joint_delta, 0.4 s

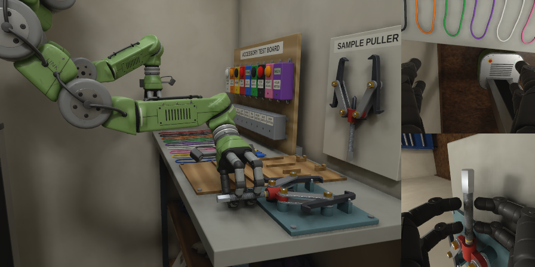R joints -9 -9 38 61 85 124 54, 459 -336 22, -5 -79 -61, 5 61 -79, 14, tips 19 -15 130, 18 15 130, -18 15 130, -18 -15 130. L joints 27 -32 78 69 65 -154 129, 394 356 118, 0 0 -100, 0 -100 0, 126, tips 18 74 147, 18 -74 147, -18 -74 147, -18 74 147. Torso joints 788. Base. Camera 202 -838 259, 30 94 -18, 95 -31 -1

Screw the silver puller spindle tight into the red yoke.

R501500501499502504494497t499502501i500498500m500498500r500502500 L500501500499500500500500 B500500500
